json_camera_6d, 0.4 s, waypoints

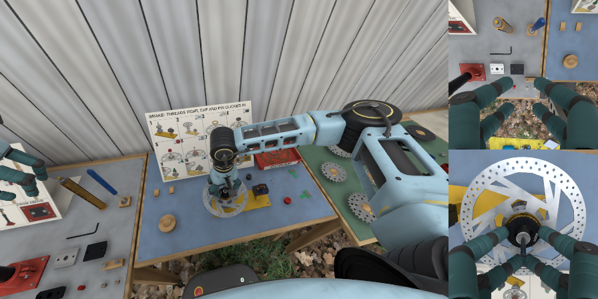R -2 133 557, 0 66 75, -95 24 -21, 33, tips 19 -24 131, 19 25 131, -19 7 126, -19 -6 126. L -410 73 324, 0 66 75, 98 -16 14, 24, tips 19 20 131, 19 -20 131, -19 -20 131, -19 20 131. Base. Camera 1391, 0 -66 -76
{"right": {"position": [-0.002, 0.133, 0.557], "rotation": [0.319, 0.713, -0.625, -0.948, 0.242, -0.208], "gripper": 0.033, "thumb": [0.019, -0.024, 0.131], "index": [0.019, 0.025, 0.131], "middle": [-0.019, 0.007, 0.126], "ring": [-0.019, -0.006, 0.126]}, "left": {"position": [-0.410, 0.073, 0.324], "rotation": [-0.210, -0.738, 0.642, 0.978, -0.157, 0.139], "gripper": 0.024, "thumb": [0.019, 0.020, 0.131], "index": [0.019, -0.020, 0.131], "middle": [-0.019, -0.020, 0.131], "ring": [-0.019, 0.020, 0.131]}, "base": [0.000, 0.000, 0.000]}

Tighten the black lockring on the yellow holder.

{"right": {"position": [-0.003, 0.134, 0.557], "rotation": [0.320, 0.713, -0.623, -0.947, 0.242, -0.209], "gripper": 0.056, "thumb": [0.018, -0.037, 0.131], "index": [0.019, 0.037, 0.131], "middle": [-0.019, 0.028, 0.130], "ring": [-0.019, -0.028, 0.130]}, "left": {"position": [-0.410, 0.073, 0.324], "rotation": [-0.210, -0.738, 0.642, 0.978, -0.158, 0.138], "gripper": 0.024, "thumb": [0.019, 0.020, 0.131], "index": [0.019, -0.020, 0.132], "middle": [-0.019, -0.020, 0.132], "ring": [-0.019, 0.020, 0.131]}, "base": [0.000, 0.000, 0.000]}
